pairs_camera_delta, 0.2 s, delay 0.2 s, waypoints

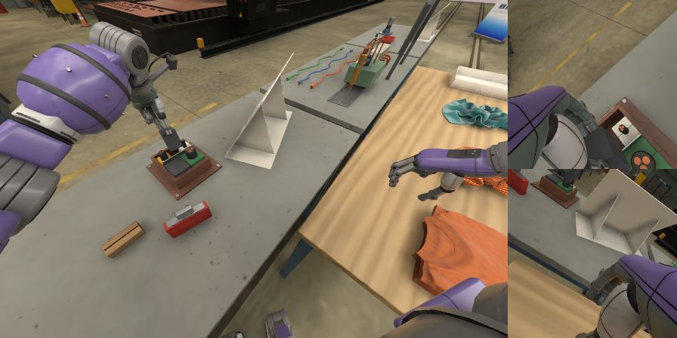R 381 47 415, 0 64 77, -69 -55 46, 47, tips 15 16 124, 24 78 126, 6 78 125, -10 40 66. L -268 -121 517, 18 78 60, 62 38 -69, 38, tips 15 -20 124, 23 -73 125, 6 -73 125, -10 -43 56. Base. Head -19 50. Camera 490, 0 -64 -77

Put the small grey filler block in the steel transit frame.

R: position x=+0 y=+1 z=+0 rotation rx=-0.1 ry=+0.0 rz=+0.1 grip=+1 thumb thumb_x=+0 thumb_y=-1 thumb_z=+0 index index_x=+0 index_y=+1 index_z=+0 middle middle_x=+0 middle_y=+0 middle_z=+0 ring ring_x=+0 ring_y=+0 ring_z=+0 | L: position x=-26 y=-17 z=+14 rotation rx=-0.3 ry=-4.8 rz=-6.0 grip=-14 thumb thumb_x=+4 thumb_y=-34 thumb_z=-12 index index_x=-2 index_y=+20 index_z=-5 middle middle_x=-1 middle_y=+17 middle_z=-6 ring ring_x=+0 ring_y=+0 ring_z=+0 | base forward=+0 left=+0 turn_left=+0.0 | head pan=+0.1 tilt=-0.2
